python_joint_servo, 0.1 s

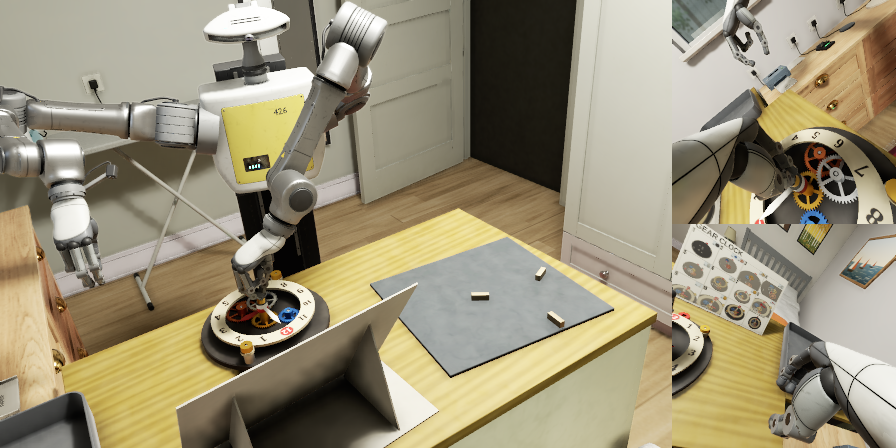R joints 107 107 -106 115 -92 50 -148, 521 -417 210, 0 0 -100, 100 0 0, 38, tips 14 23 134, 26 78 135, 7 78 136, -11 43 71. L joints 125 23 -126 109 123 0 0, 548 -118 94, 0 0 -100, -18 98 0, 0, tips 18 -45 134, 27 -54 136, 6 -51 134, -11 -44 66. Torso joints 676. Base. Camera 1544 -125 762, -86 17 -48, 25 96 -11
right.servo_j([1.876, 1.865, -1.855, 2.000, -1.609, 0.879, -2.591])
right.gripper.move(0.038)
right.move_thumb(0.014, 0.023, 0.134)
right.move_index(0.026, 0.078, 0.135)
right.move_middle(0.007, 0.078, 0.136)
right.move_ring(-0.011, 0.043, 0.071)
left.servo_j([2.181, 0.408, -2.191, 1.910, 2.152, 0.006, -0.008])
left.gripper.move(0.000)
left.move_thumb(0.018, -0.045, 0.134)
left.move_index(0.027, -0.054, 0.136)
left.move_middle(0.006, -0.051, 0.134)
left.move_ring(-0.011, -0.044, 0.066)
torso.move(0.676)
base.move(0.000, 0.000, 0.000)

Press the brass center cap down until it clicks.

right.servo_j([1.875, 1.862, -1.856, 1.994, -1.606, 0.878, -2.595])
right.move_middle(0.007, 0.079, 0.136)
right.move_ring(-0.011, 0.043, 0.070)
left.servo_j([2.169, 0.391, -2.203, 1.901, 2.152, 0.021, -0.010])
left.move_thumb(0.019, -0.049, 0.132)
left.move_index(0.025, -0.051, 0.134)
left.move_middle(0.006, -0.050, 0.134)
left.move_ring(-0.011, -0.044, 0.064)
